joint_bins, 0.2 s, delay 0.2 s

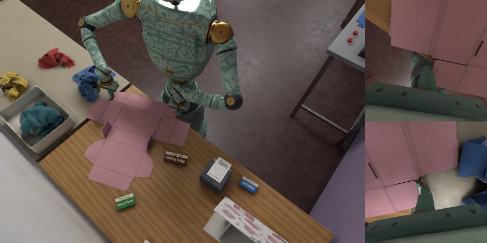R joints 39 62 -70 114 79 -86 71, 338 -308 12, 1 -1 -100, 13 -99 1, 0. L joints 58 36 -101 120 75 -95 126, 282 125 8, 1 0 -100, 12 -99 0, 0. Torso joints 377. Base. Camera 1013 505 1334, -45 -22 -86, -44 90 0

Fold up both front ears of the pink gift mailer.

128 128 128 128 128 128 128 0 128 127 128 127 129 127 128 3 128 128 128 128
